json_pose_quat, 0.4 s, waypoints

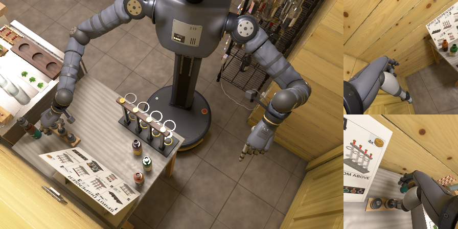R 573 -499 181, 2 -3 -100, 74 -67 3, 49, tips 14 15 124, 24 79 125, 6 79 125, -10 40 66, -21 39 59. L 521 340 502, 0 0 -100, -97 26 0, 72, tips 15 12 123, 15 -106 124, 6 -44 74, -10 -40 66, -21 -39 60. Base. Camera 920 121 1463, -41 -8 -91, -27 96 4
{"right": {"position": [0.573, -0.499, 0.181], "rotation": [0.017, 0.913, 0.408, 0.004], "gripper": 0.049, "thumb": [0.014, 0.015, 0.124], "index": [0.024, 0.079, 0.125], "middle": [0.006, 0.079, 0.125], "ring": [-0.010, 0.040, 0.066], "little": [-0.021, 0.039, 0.059]}, "left": {"position": [0.521, 0.340, 0.502], "rotation": [0.001, 0.609, -0.794, 0.000], "gripper": 0.072, "thumb": [0.015, 0.012, 0.123], "index": [0.015, -0.106, 0.124], "middle": [0.006, -0.044, 0.074], "ring": [-0.010, -0.040, 0.066], "little": [-0.021, -0.039, 0.060]}, "base": [0.000, 0.000, 0.000]}

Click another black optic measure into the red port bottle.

{"right": {"position": [0.562, -0.459, 0.119], "rotation": [0.001, 0.886, 0.464, 0.002], "thumb": [0.015, 0.015, 0.124]}, "left": {"index": [0.015, -0.107, 0.124], "middle": [0.006, -0.044, 0.075], "little": [-0.021, -0.038, 0.060]}}
